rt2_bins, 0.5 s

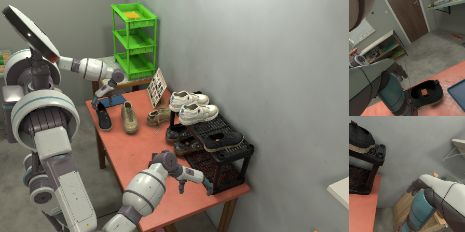R 567 -444 248, 15 -8 -99, 85 -50 17, 108, tips 22 -7 153, 30 122 154, 6 122 154. L 417 565 127, 0 0 -100, 100 8 0, 92, tips 22 -2 153, 30 -114 155, 6 -114 154. Base. Camera -20 -1189 1399, 40 69 -61, 88 -46 7

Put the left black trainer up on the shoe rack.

0 128 128 128 128 128 128 23 128 128 128 128 128 128 128 128 128 127 129 123 130 127 103 57 128 128 128 128 128 128 128 128 128 128 128 128
